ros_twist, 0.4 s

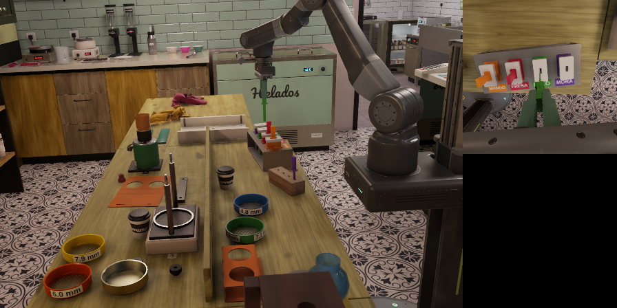R 388 -519 258, 0 0 -100, 11 -99 0, 7. Base. Camera 589 1260 657, -3 -94 -34, -100 5 -4

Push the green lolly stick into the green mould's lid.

twist: {linear: {x: -0.001, y: -0.004, z: -0.028}, angular: {x: 0.01, y: -0.01, z: 0.03}}
gripper: {position: 0.000}
cmd_vel: {linear: {x: 0.000, y: 0.000}, angular: {z: 0.000}}
